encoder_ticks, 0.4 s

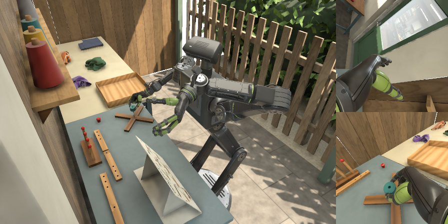R joints 104 134 -138 129 1 -23 126, 294 -462 113, 65 36 -67, 49 -87 0, 21, tips 15 22 124, 15 71 125, 7 45 63, -11 43 56, -22 41 51. L joints 4 129 30 117 -112 63 0, 485 333 649, 97 -26 -2, -24 -91 32, 96, tips 15 12 123, 21 -106 124, 4 -106 125, -13 -107 122, -28 -104 102. Torso joints 455. Base. Camera 741 933 1151, -37 -71 -60, -88 48 -2
3237,3574,475,3517,2063,1789,3486,21,15,22,124,15,71,125,7,45,63,-11,43,56,-22,41,51,2098,3513,2390,3384,771,2765,2053,96,15,12,123,21,-106,124,4,-106,125,-13,-107,122,-28,-104,102,455,0,0,2048

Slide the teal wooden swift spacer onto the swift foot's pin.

3240,3573,471,3510,2061,1793,3485,6,16,36,121,17,55,121,7,44,63,-11,43,56,-21,41,51,2098,3513,2390,3384,771,2765,2053,96,15,12,123,21,-106,124,4,-106,125,-13,-107,122,-28,-104,102,455,0,0,2048
